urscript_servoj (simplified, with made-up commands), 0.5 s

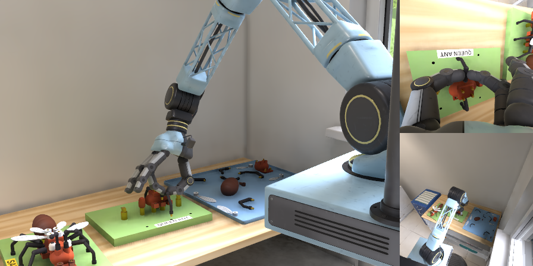R joints 19 47 15 103 19 48 -95, 667 36 871, -19 44 -88, 32 87 37, 3, tips 0 -15 158, 30 95 176, 0 11 161, -30 95 176. Torso joints 524. Camera -353 921 1361, 69 -69 -23, -71 -70 -2
servoj([0.3317, 0.8120, 0.2660, 1.7956, 0.3257, 0.8394, -1.6565])
rq_move(250)
set_thumb([0.000, -0.015, 0.158])
set_index([0.030, 0.095, 0.176])
set_middle([0.000, 0.011, 0.161])
set_ring([-0.030, 0.095, 0.176])
set_torso([0.524])

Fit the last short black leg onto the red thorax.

servoj([0.3472, 0.8264, 0.2777, 1.8034, 0.3380, 0.8142, -1.6753])
rq_move(255)
set_thumb([0.000, -0.009, 0.154])
set_middle([0.000, 0.002, 0.156])
